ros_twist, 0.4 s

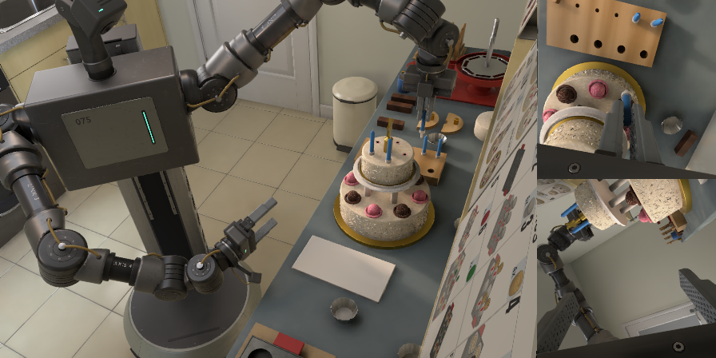R 364 320 962, -48 86 18, -36 0 -93, 110. L 268 743 1077, 0 0 -100, 65 76 0, 8. Base. Camera 1135 226 1758, -74 10 -66, 22 97 -10

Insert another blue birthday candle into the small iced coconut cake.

right_twist: {linear: {x: 0.000, y: 0.000, z: 0.000}, angular: {x: 0.00, y: 0.00, z: 0.00}}
right_gripper: {position: 0.110}
left_twist: {linear: {x: 0.146, y: -0.132, z: 0.119}, angular: {x: 0.00, y: 0.00, z: 0.00}}
left_gripper: {position: 0.000}
cmd_vel: {linear: {x: 0.000, y: 0.000}, angular: {z: 0.000}}
